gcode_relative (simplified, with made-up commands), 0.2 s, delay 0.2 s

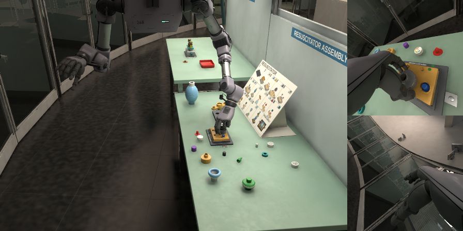R 450 -343 473, 69 -31 -65, 71 12 69, 96, tips 15 -12 123, 26 105 124, 5 106 125, -16 106 122, -40 102 103. L 161 351 54, 0 0 -100, -76 65 0, 60, tips 15 -9 124, 24 -84 125, 5 -85 125, -11 -40 66, -27 -38 59. Base. Camera 1662 25 916, -89 4 -45, 5 100 -2

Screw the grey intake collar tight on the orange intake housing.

T2 G91 G1 X-0.4 Y0.0 Z-0.2 A0.0 B0.0 C0.0 S49.3
T2 M100 (thumb) 0.0 -1.6 0.0
T2 M100 (index) -0.1 2.4 0.0
T2 M100 (middle) 0.0 2.7 0.0
